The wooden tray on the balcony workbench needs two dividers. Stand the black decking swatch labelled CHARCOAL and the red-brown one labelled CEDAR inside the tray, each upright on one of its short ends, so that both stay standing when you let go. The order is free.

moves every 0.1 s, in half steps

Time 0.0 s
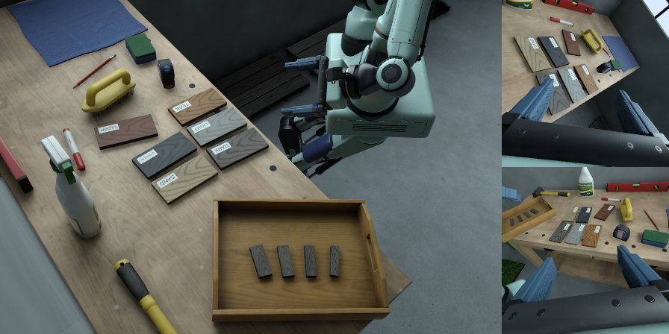C554 R524663524455548424413497549094e617609589 L532668428418549528505457590094e594599473

L500500500500500500486
L483506496496502498500
L458516494494506494500
L425528494490508492500
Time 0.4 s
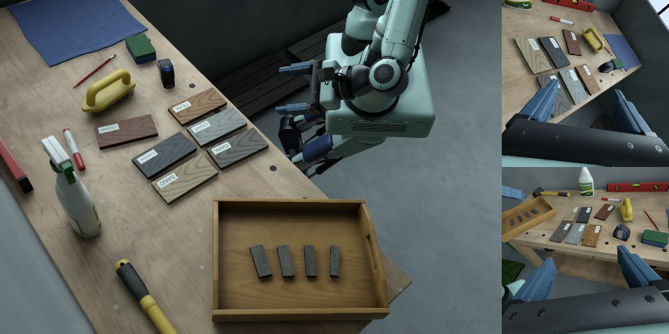C554 R524663524455548424413497549094e617609589 L528670427419552528506459591080e594599471

L399536494486508493500
L381540500483506492500
L373540503481504493500
L369542508481500493500
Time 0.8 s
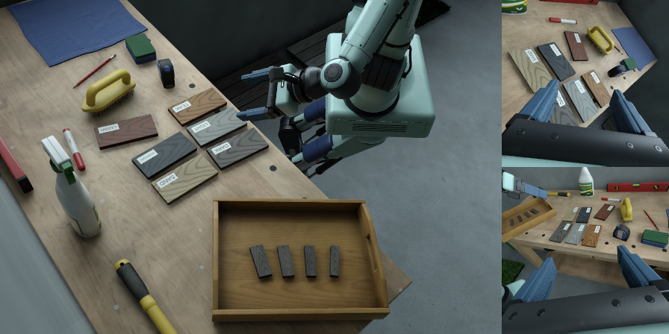C554 R524663524455548424413497549094e617609589 L506677427423559526508469595080e590599461

L368544509482496495500
L370550512482490495500
L371552514482486495500
L374556514482482495500
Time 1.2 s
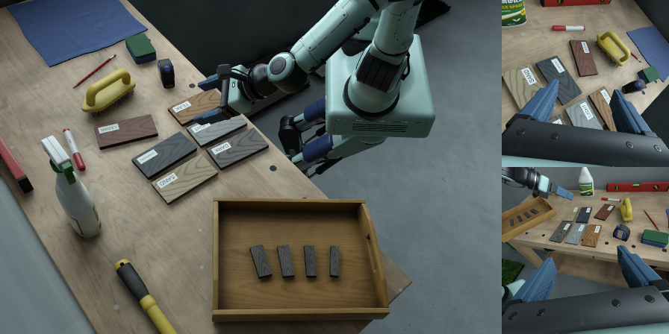C554 R524663524455548424413497549094e617609589 L482687429425564515502479598080e582603447

L378560514484480494500
L399554513487480494500
L427540511490484495500e441540457
L448526507492488495500e451528484
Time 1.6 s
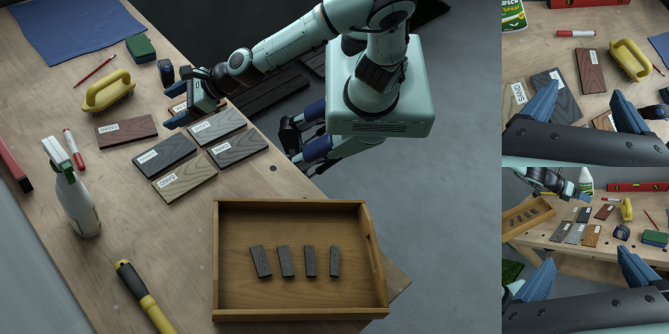C554 R524663524455548424413497549094e617609589 L465696431426567502490487599080e570611433

L452524510492488495500e451526491
L440536510491484494500e435540484
L426548514490478492500
L423554516492476491500
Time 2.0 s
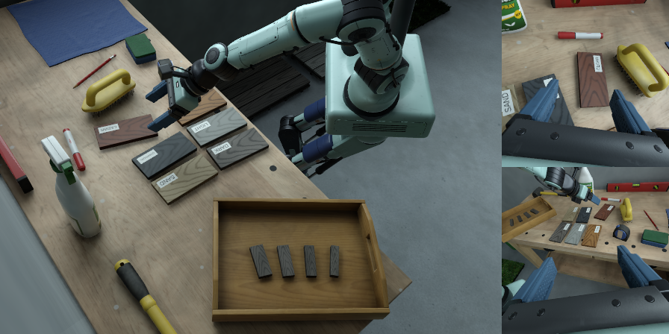C554 R524663524455548424413497549094e617608589 L453703434430570491479493598080e558618431

L432552520492476491500
L444548520495478492500
L455544519495480492500
L465542515496482491500
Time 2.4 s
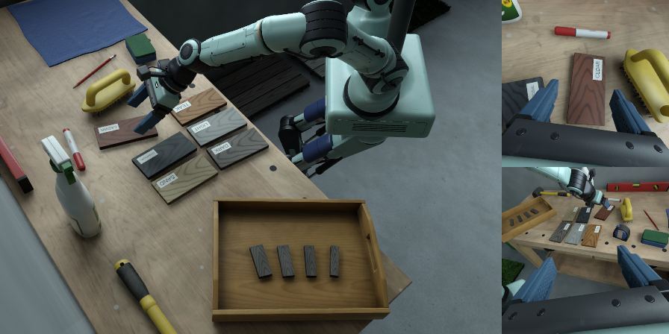C554 R524663524455548424413497549094e617608589 L443712437436574479466498594080e544630431

L475536513496486493500
L487522509497490495500
L495508503499496498500
hold
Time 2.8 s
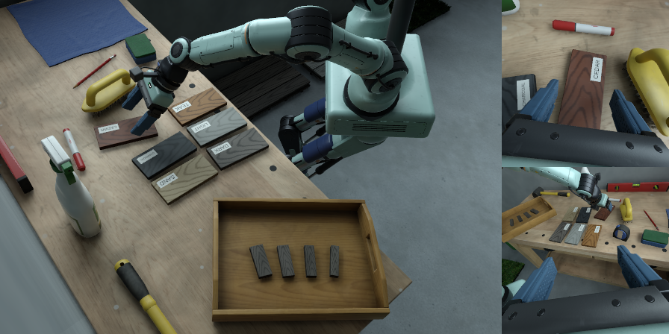C554 R524663524455548424413497549094e617608589 L441716439440575474461500592080e538635434

hold
L492512498
L485526495
L483536496
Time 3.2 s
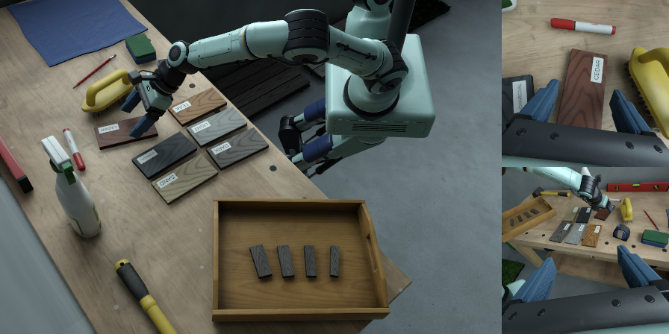C554 R524663524455548424413497549094e617608589 L439719438440576474461500592080e537636433

L489532498
L496528500
L499522498
L500516500
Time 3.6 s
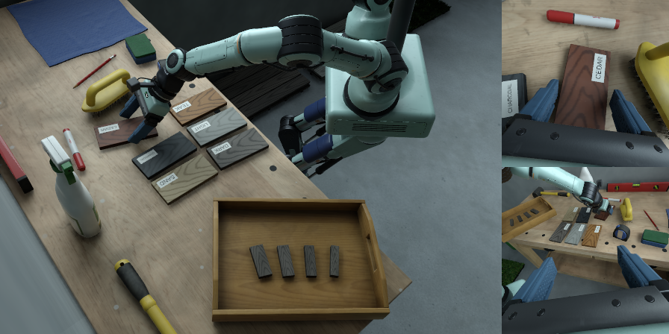C554 R524663524455548424413497549094e617608589 L438724438440576475461500592080e535640433

hold
hold
hold
L500498500500500500460
L500500500500500500460
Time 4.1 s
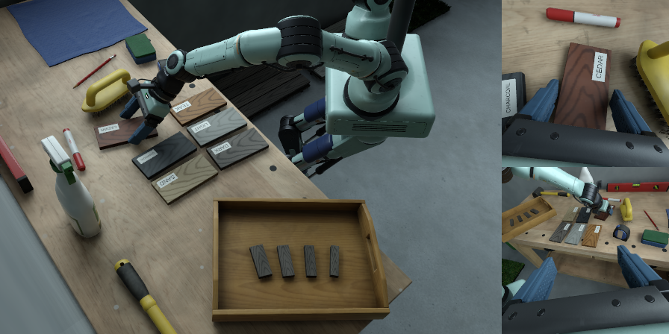C554 R524663524455548424413497549094e617608589 L438724438440576474461500592075e534640433

L500500500500500500460
L500500500500500500490
L500494500500500500490
L502472496500500500490
L506442491497502499500
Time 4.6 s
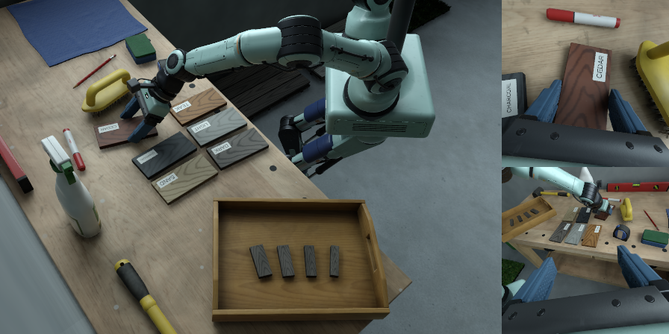C554 R524663524455548424413497549094e617609589 L438723438440576475461500592072e535640433

L516416478492504498500
L529402464484510494500
L541404450474516488500
L551412439463522483500
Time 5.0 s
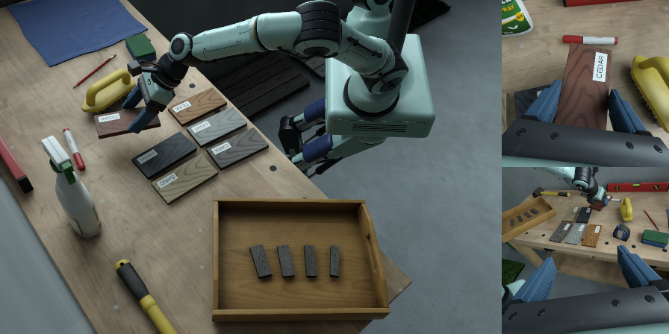C554 R524663524455548424413497549094e617608589 L443706432441575471467509594072e543630433

L563424424454526477500
L570430412449530473500
L579438404449530469500
L581446400452530466500
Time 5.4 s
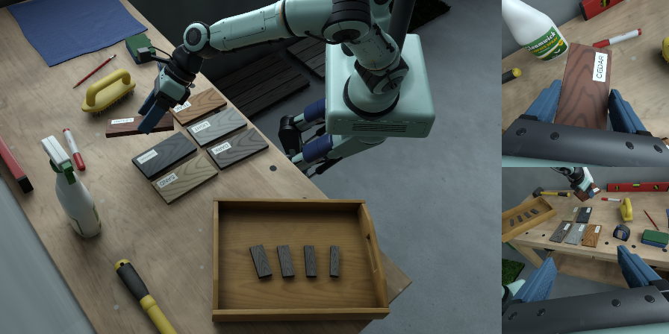C554 R524663524456548424413497549094e617608589 L455693417446574459488541590072e555620433

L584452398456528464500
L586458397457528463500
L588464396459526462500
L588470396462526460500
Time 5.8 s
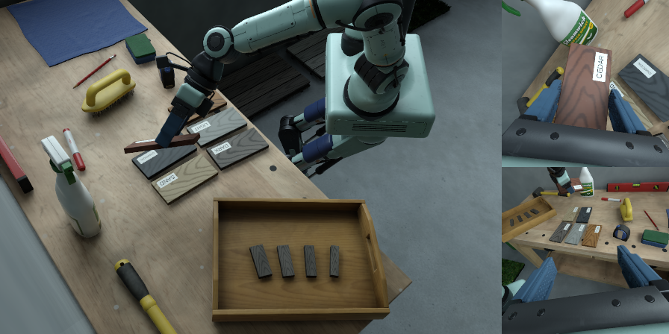C554 R524663524455548424413497549094e617608589 L471685398455572448515564575072e566612434

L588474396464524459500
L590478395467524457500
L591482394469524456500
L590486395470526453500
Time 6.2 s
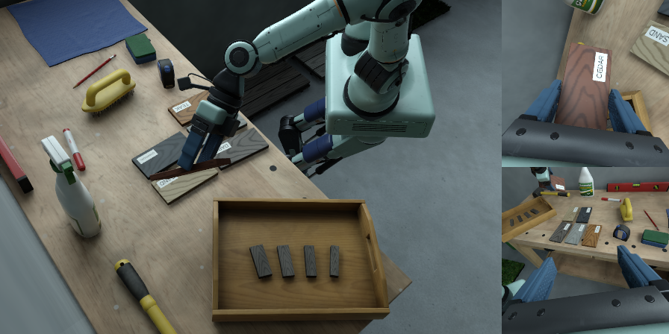C554 R524663524455548424413497549094e617608589 L487681379465571439544570556072e573609436

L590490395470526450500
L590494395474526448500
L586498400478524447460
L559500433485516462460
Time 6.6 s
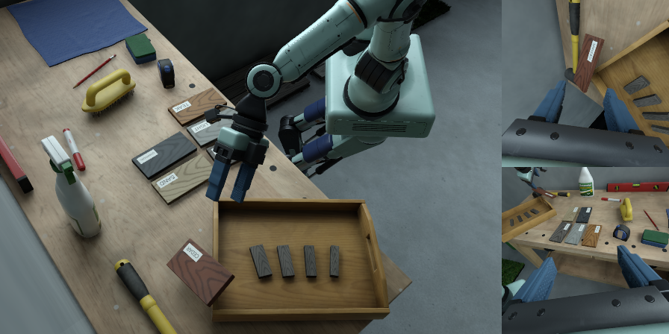C554 R524663524455548424413497549094e617608589 L504680359477569432573559535044e576608435

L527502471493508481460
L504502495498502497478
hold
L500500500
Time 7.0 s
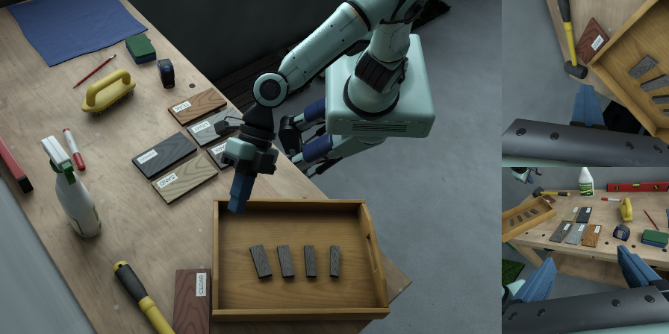C554 R524663524455548424413497549094e617608589 L507680356480569430578554530000e576609435

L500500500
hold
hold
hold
